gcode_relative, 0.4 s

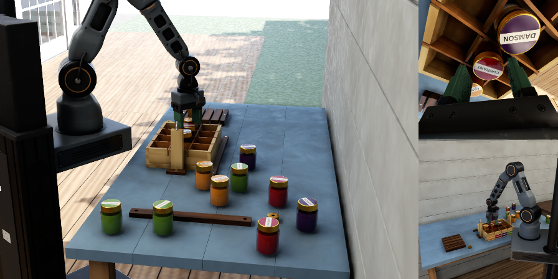R 355 -178 906, 0 0 -100, -99 15 0, 58. Base. Camera -872 -1470 1492, 67 65 -34, 70 -72 1

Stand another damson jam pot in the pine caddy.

G91 G1 X9.2 Y-80.2 Z16.9 A0.0 B-0.2 C8.3 S62.8
